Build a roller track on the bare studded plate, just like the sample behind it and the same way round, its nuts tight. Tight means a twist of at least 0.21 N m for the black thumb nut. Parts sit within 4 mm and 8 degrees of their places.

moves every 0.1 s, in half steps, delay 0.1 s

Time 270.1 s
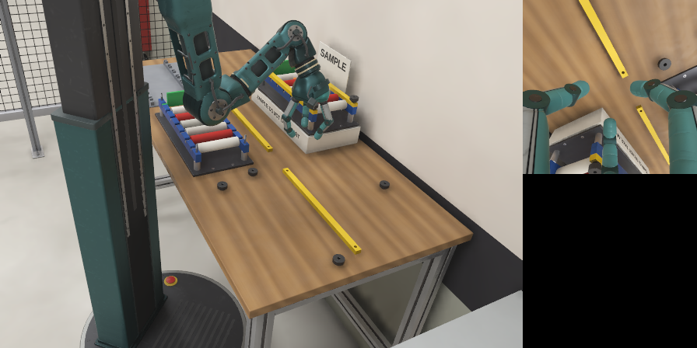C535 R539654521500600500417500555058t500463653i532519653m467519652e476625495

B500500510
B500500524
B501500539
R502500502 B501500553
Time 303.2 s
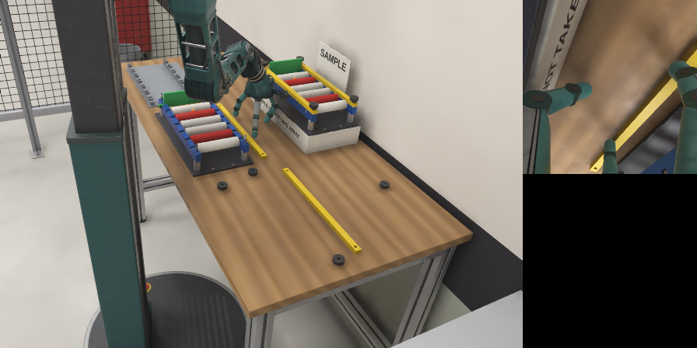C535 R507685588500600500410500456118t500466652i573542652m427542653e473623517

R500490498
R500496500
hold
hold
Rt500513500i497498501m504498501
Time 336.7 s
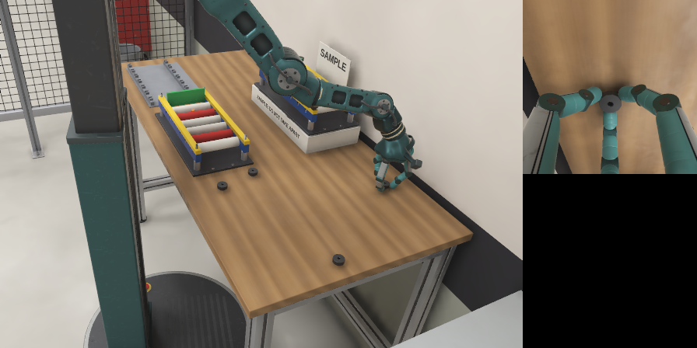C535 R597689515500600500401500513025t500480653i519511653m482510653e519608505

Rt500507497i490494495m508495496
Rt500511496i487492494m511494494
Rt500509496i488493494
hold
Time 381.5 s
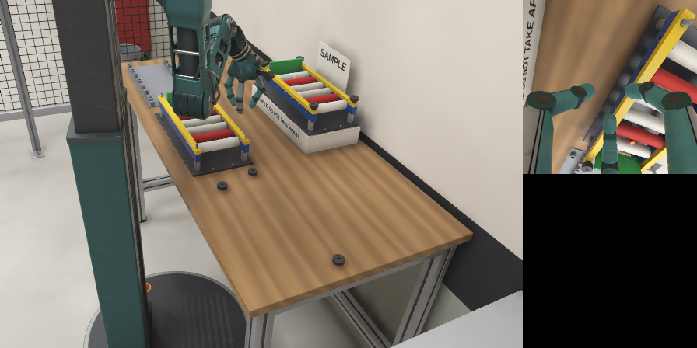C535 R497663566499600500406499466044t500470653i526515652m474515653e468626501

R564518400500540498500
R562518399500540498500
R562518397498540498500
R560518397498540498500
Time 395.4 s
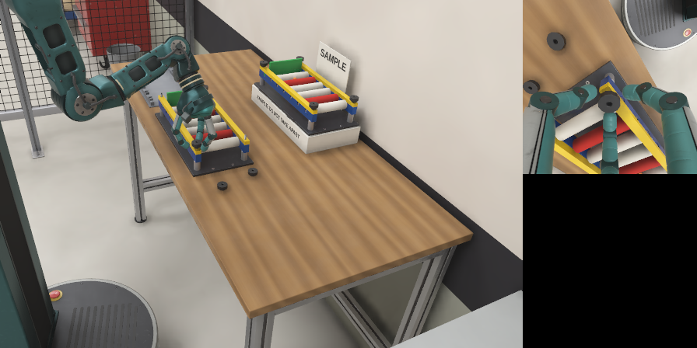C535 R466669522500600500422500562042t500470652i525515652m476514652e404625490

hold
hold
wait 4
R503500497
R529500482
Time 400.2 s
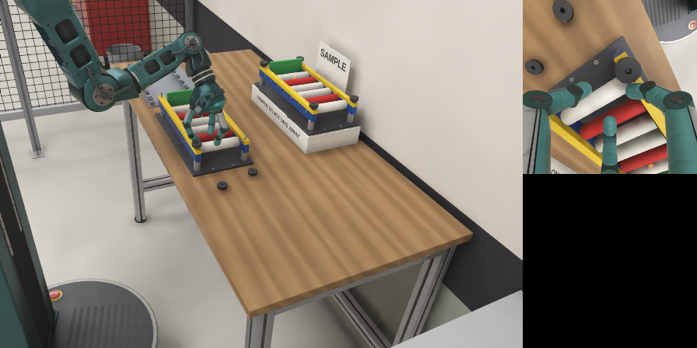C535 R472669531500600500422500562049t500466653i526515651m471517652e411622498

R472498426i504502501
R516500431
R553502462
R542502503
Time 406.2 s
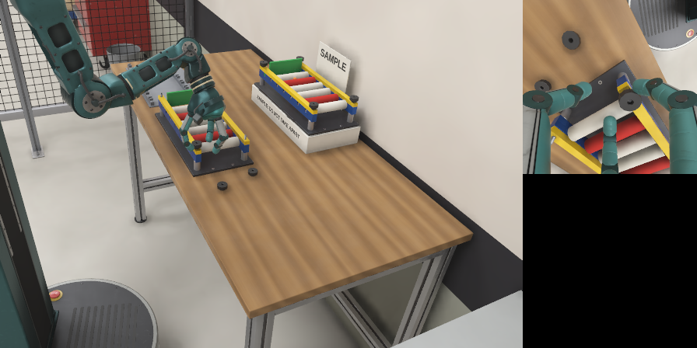C535 R472669522499600499421500562056t500466653i535520654m471517652e408624493

R504500536i492496498
R516500537i491495498
R519500533i489494497
R494498522i488493497
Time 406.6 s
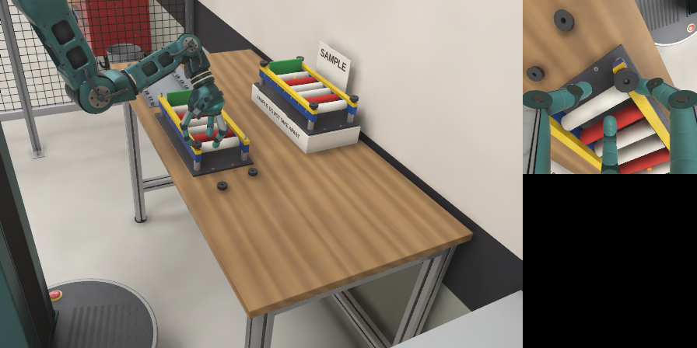C535 R473669529499600500422500562055t500466653i534520653m471517652e410623496

R464500504
R457500460i501501501
R474500426i504502501
R516500433i505503501
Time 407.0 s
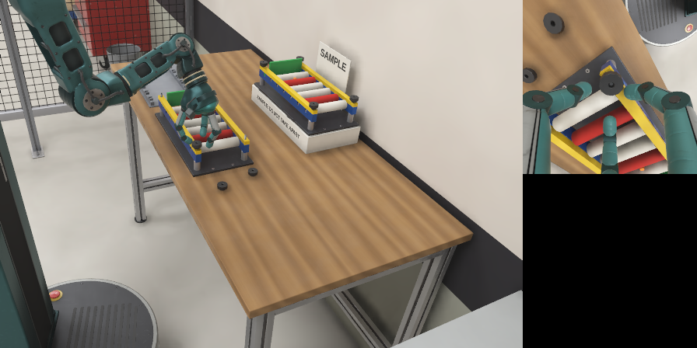C535 R467669526500600500422500562049t500466653i526515652m471517652e407624494

R551500462
R543500501
R510502528
R489500533
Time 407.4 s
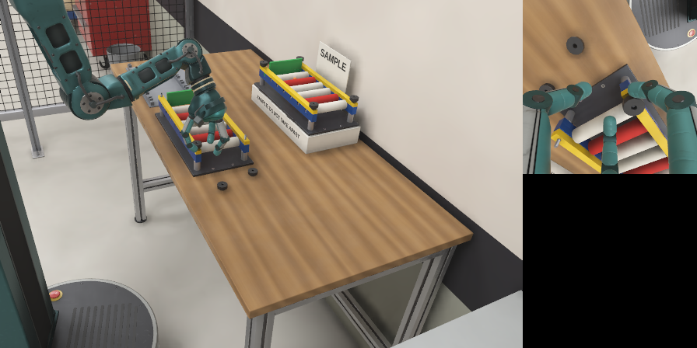C535 R474669520499600500422499562052t500466653i530517652m471517652e408624492

R486498532
R493498534i493496499
R504500536i492495499
R516500535i491495499
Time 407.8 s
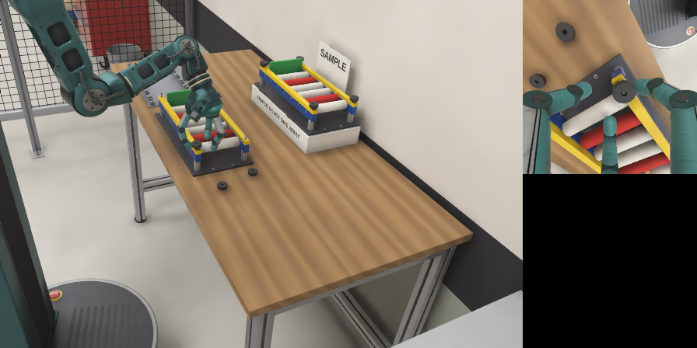C535 R471669526500600500422500562056t500466653i536521653m471517652e409624494

R519500531i489494498
R494498522i488493498
R466498505i491495498
R457500462i501500500
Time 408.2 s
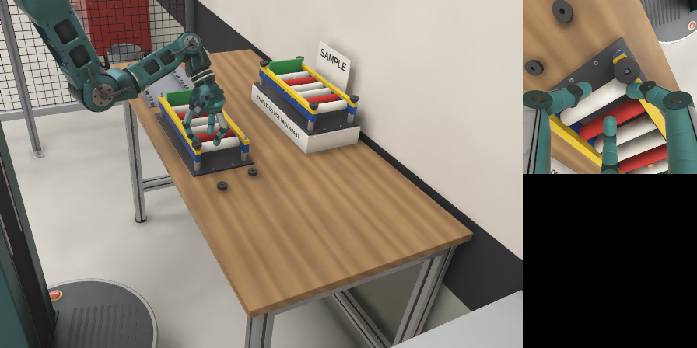C535 R471669531500600500422500562049t500466653i526515652m471517652e411622498

R471500424i504502501
R516500431
R554500464
R544502503
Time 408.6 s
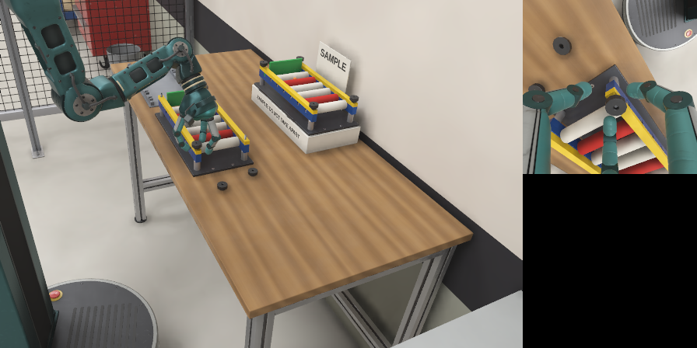C535 R470669519500600501422500562051t500466653i528516653m471517652e405625490

R510502528
R489500533
R484498532i498499499
R493498534i494496498
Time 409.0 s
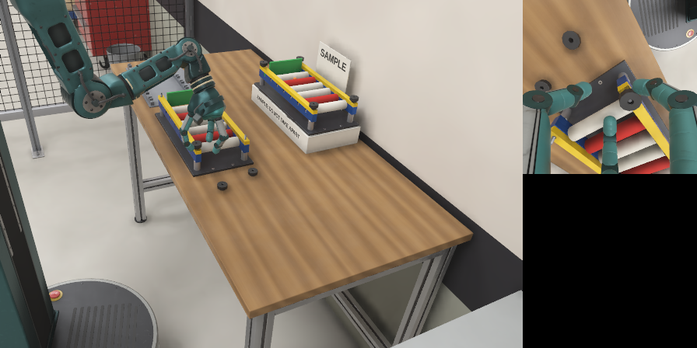C535 R472669522499600499421500562056t500466653i535520654m471517652e408624493

R504500536i492496498
R516500537i491495498
R519500533i490494498
R494498522i489493497
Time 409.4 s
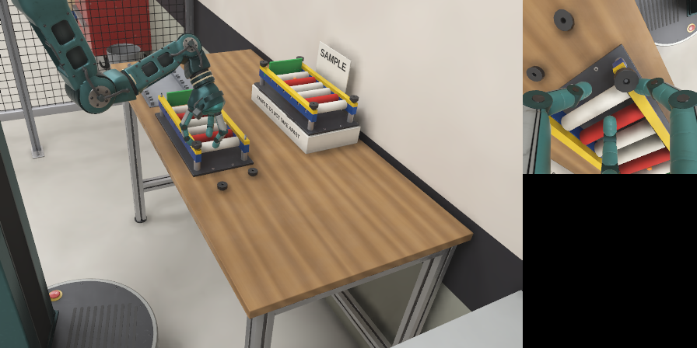C535 R473669529499600500422500562055t500466653i534520653m471517652e410623496

R464498504
R457500462i501500500
R474500426i504502501
R516500431
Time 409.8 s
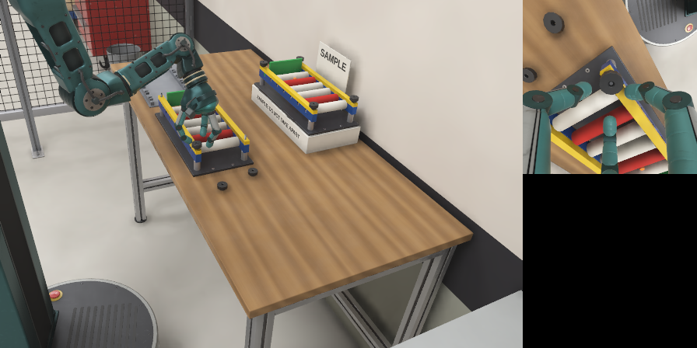C535 R467669526500600500422500562049t500466653i526515651m471517652e407624494

R551500462
R542502503i501501501
R510502528
R489500533
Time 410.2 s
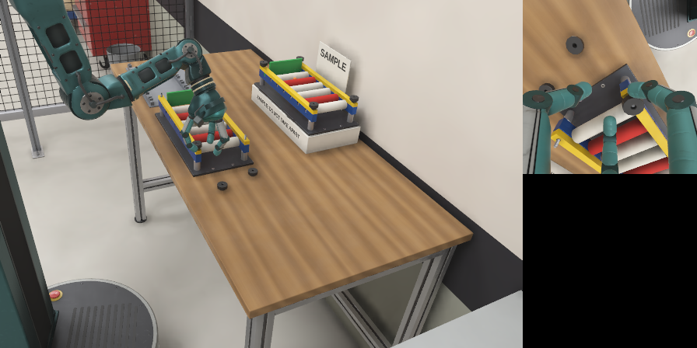C535 R474670520499600500422499562052t500466653i530517652m471517652e408624492

R486498532
R495498534i493496499
R506500536i492495498
R513500540i491495498
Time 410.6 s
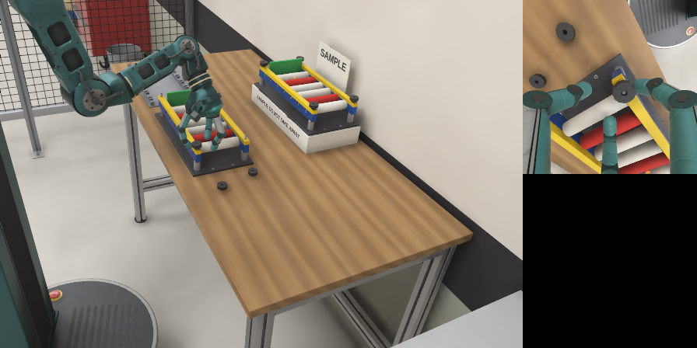C535 R471669525499600499422500562057t500466653i536521654m471517652e409624494

R512500538i489494497
R482498512i488493497
R449498480i497498499
R457500454i502501501
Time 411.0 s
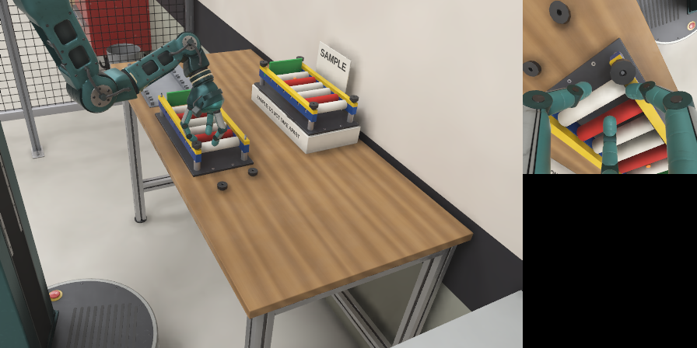C535 R470669530500600500422500562049t500466653i526515651m471517652e410623497

R484500446i504502501
R500500463
hold
hold
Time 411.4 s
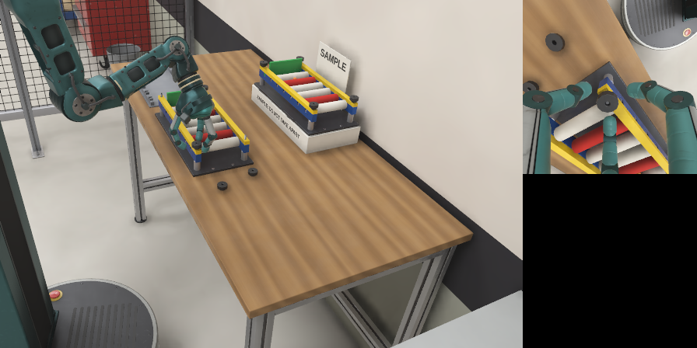C535 R466669521500600500422500562051t500466653i529516652m471517652e404625490

hold
hold
hold
R500500498500462500500t500505500i496498500m504498500
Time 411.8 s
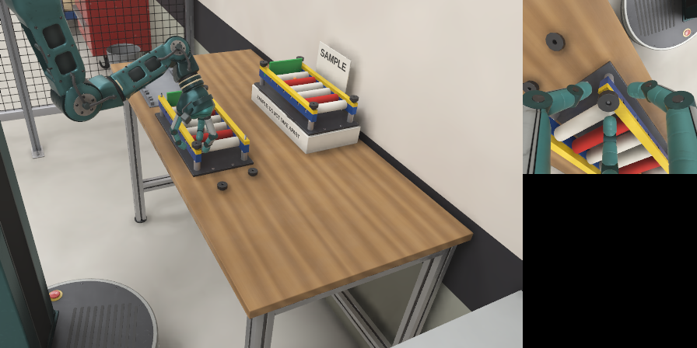C535 R466669522500600500422500562051t500466653i529517652m471517652e404625490

R502502500500422500500
R500500498500408500500t500505500m504498500
R500498498502406500500t500505500i496498500m504497500
R500500498502406500500t500505500i496498500m504498500
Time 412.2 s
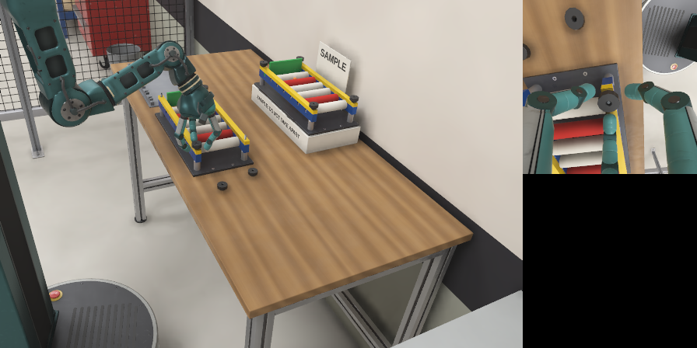C535 R466669522499600500401499513042t500471653i525515652m474515652e399626485

R500500500502414500500t500505500m504498500
R502500500500446498500t500505500i496498500m504497500
R502500500t500505500i496498500m504497500
Rt500505500m504497500
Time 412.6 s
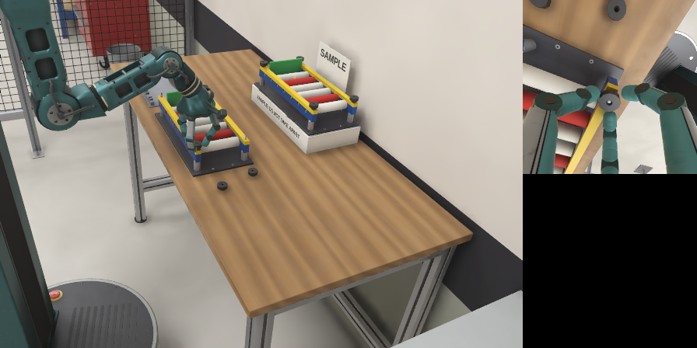C535 R466669522500600500407500464031t500477653i521512652m479512653e395626482

R498500500500502502500t500503500i496498500m504497500
Rt500500499i496498501m504497500
R498502498500504500500t500500499i496498500m505497500
Rt500507497i495497497m506497497
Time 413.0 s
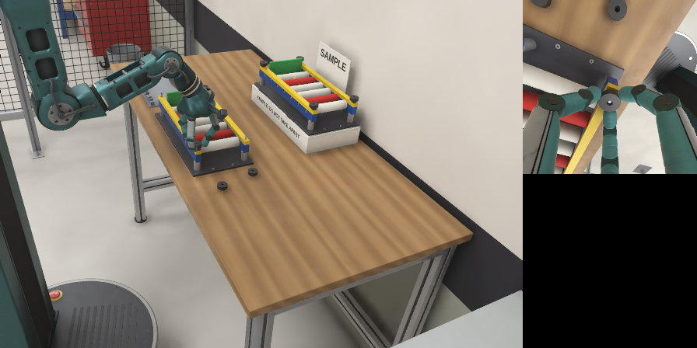C535 R466669522499600500406499465026t500478653i518511653m483510653e395626482

R500500500500506500500t500517493i485491490m516491490
R500500500500526500500t500525488i475485483m525485482
R500500498500550500500t500526487i473484482m527484481
R500498498500562500500i474485483
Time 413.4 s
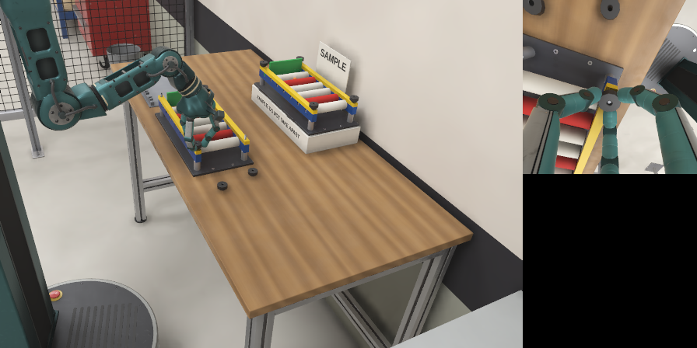C535 R466669522500600500402500478022t500480652i517510651m484509652e395626482

R498498498500564500500t500524487
R498498498500562500500
R498498498498562500500
R498498498498564500500
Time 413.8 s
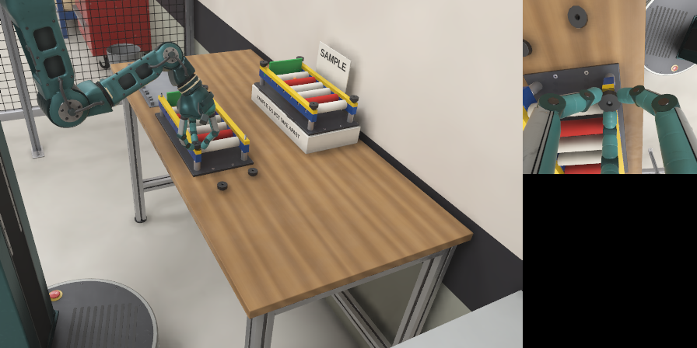C535 R466669522500600501403500524021t500480652i516509651m484509652e398626485

R498498498498564500500
R498498498500562502500
R498498498500562502500
R498498498498564502500
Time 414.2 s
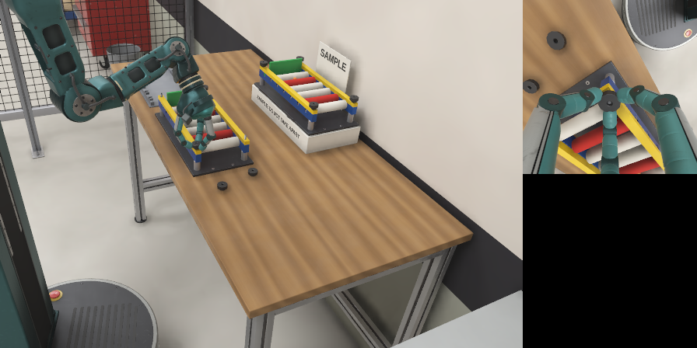C535 R466670522500600501425500566021t500481652i516509651m484509652e403625490

R498498498498558500500
R498498498500536500500
R498498498500514502500i475484483m526483482
Ri475484483m526483482
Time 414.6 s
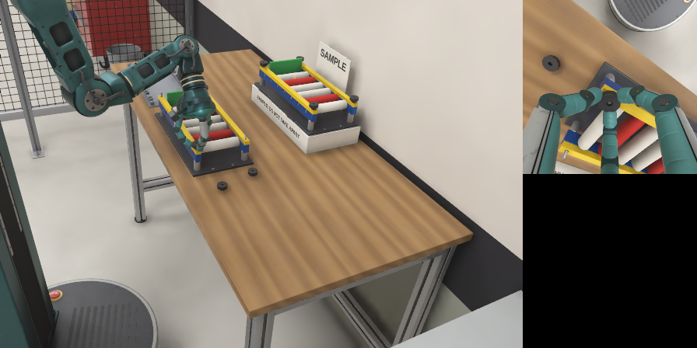C535 R467670522501600500450500587021t500481652i516509651m484509652e408624494

Ri475484483m526483482
Rt500518491i481488488m521487487
Rt500506498i493496497m507495497
Rt500499500i501500500m499500500
Rt500499500
Rt500498500i502501500m499501500
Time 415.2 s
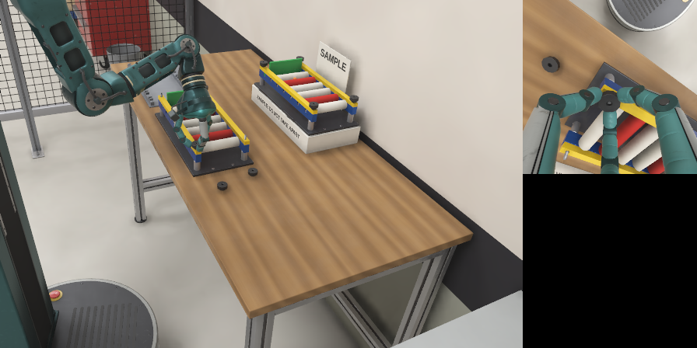C535 R466669522500600500451500587023t500480653i517510652m483510653e409624494

Rt500498499m499500499
Rt500497499i503502500m499501499
Ri502501500
Rt500499500
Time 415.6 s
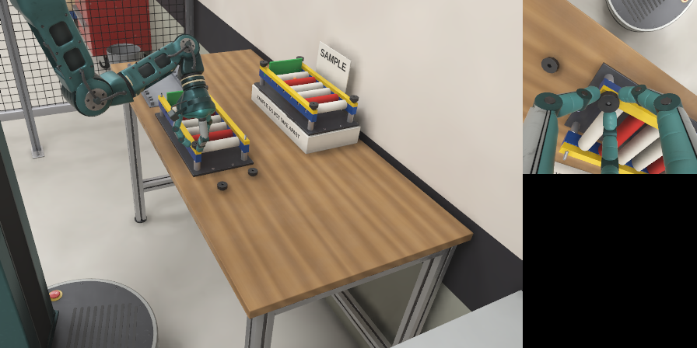C535 R466669522499600500451500587028t500477652i519511652m481511652e409624494

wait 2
R500498500
R500498500500494500500
R500500500500462500500
R498500500500426500500m499501500
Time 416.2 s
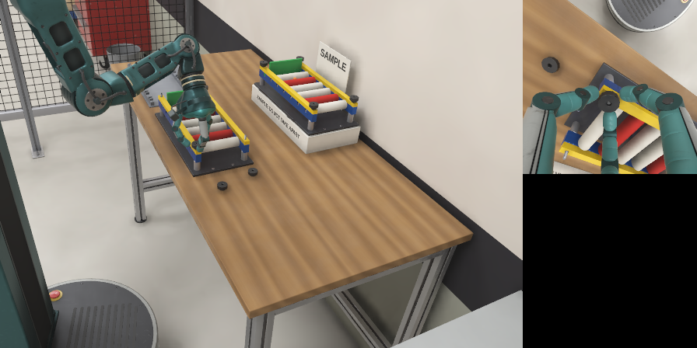C535 R466669521499600500449500586030t500476652i520511652m480511652e409624494

R498500500500408500500i501501500
R500500500502406500500t500499501m498501501
R502500498502406500500i502501501
R500500500502406500500
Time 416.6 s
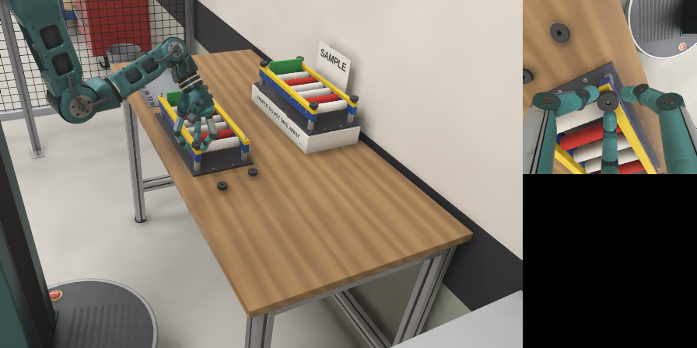C535 R466669522499600500409499541032t500476652i521512652m479512652e401626488

R500500500502406498500
R500500498502412498500
R502500498500446498500
R502498500500480500500
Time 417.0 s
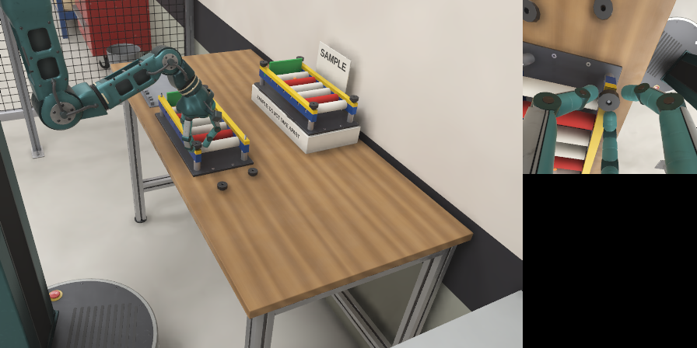C535 R466669522499600500403499474034t500475653i522513653m478513653e395626482

R500500500
hold
hold
hold
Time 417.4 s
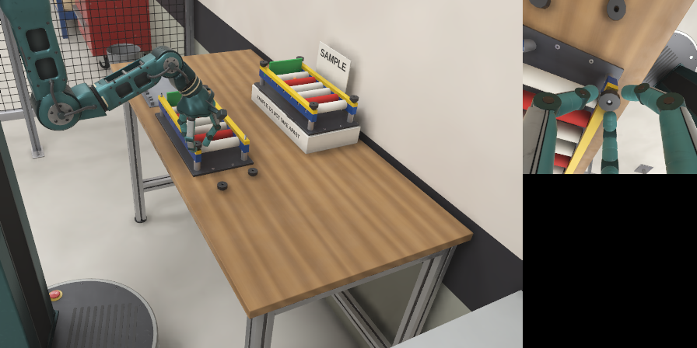C535 R466669522499600500406499466034t500475653i522513653m478513653e395626482

Rt500506500i495497500m505497500
R500500500500502500500
Rt500506500
R500500500500502500500t500501500i495497500m505497500
R498500500500502500500t500503499i498499499m502499499
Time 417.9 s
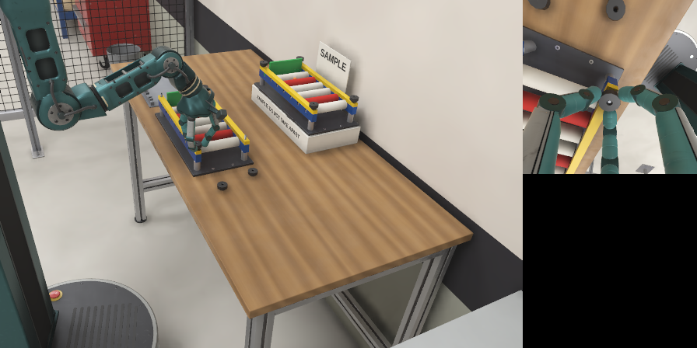C535 R466669522500600500406500466025t500479653i518510653m482510653e395626482

R498500500500502500500t500511495i488493494m512493494
R500502500500502500500t500521490i478487486m522487486
R500502500500506500500t500526486i471483480m528484480
R498500500500526500500
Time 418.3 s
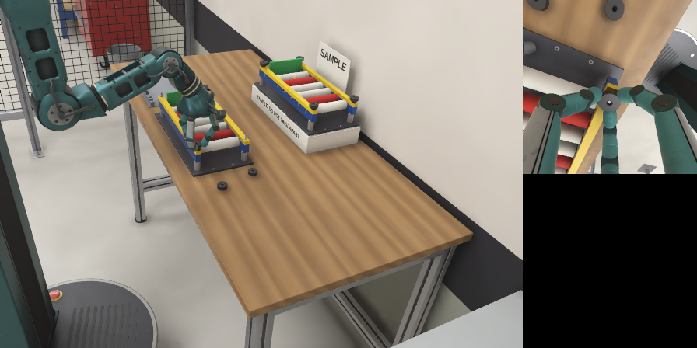C535 R466669522500600500405500468022t500480653i517510652m484509652e395626482

R498498498500548500500
R498498498500560500500
R498500500500564500500i473484481
R498498500500564500500
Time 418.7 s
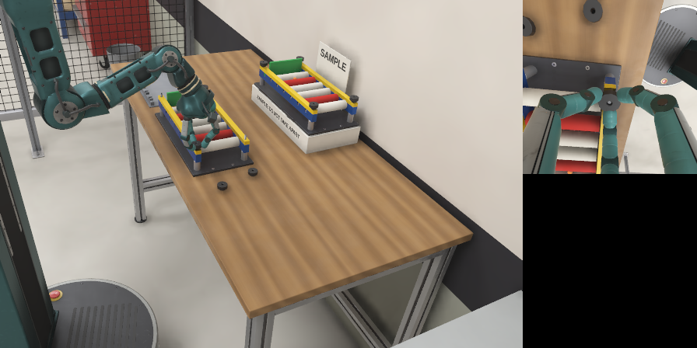C535 R466669522500600500400500502021t500481653i516509652m484509652e397626483

R498498498500562500500
R498500498498562500500
R498498498498564500500
R500498498498564502500
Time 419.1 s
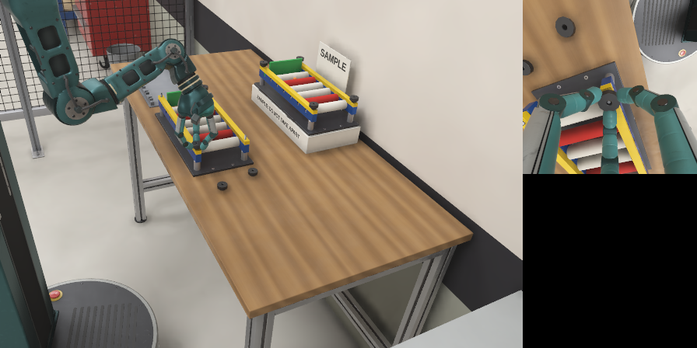C535 R466669522500600500411500546021t500480653i515509652m484509652e401626487

R500498498500558502500
R500498498500536500500
hold
hold
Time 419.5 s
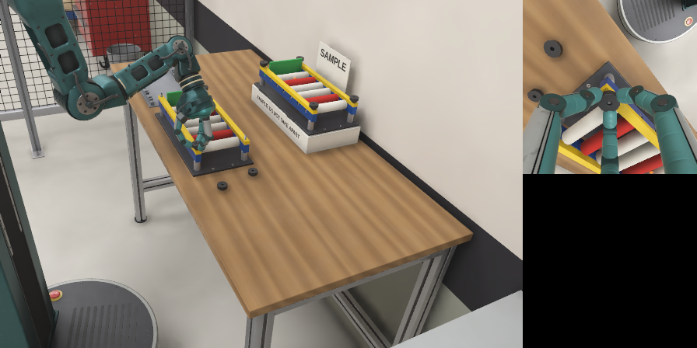C535 R466669522500600500430500572021t500480653i515509652m484509652e405625491

R498498500500504500500t500519491i480488488m521487487
R498496500t500507497i493496496m508495496
R500496498500502502500t500499500i501500500m499500500
R500496498t500499500
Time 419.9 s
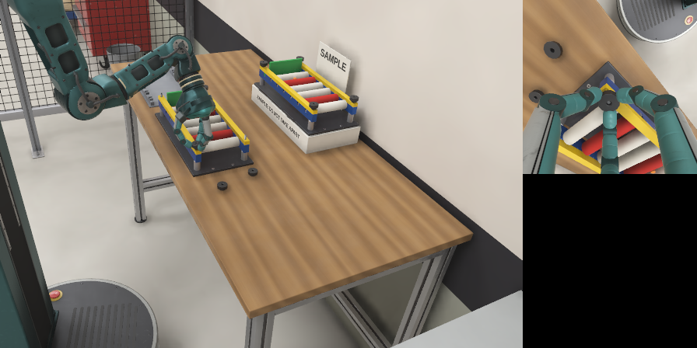C535 R466669522500600500431500572022t500480653i516509652m483510652e405625492

R498494500t500498500i501501500m499501500
R500492500t500498500i502501500
R500480500500498500500t500495499i505503500m496502499
R503470495500496500500t500492499i508505500m492505499
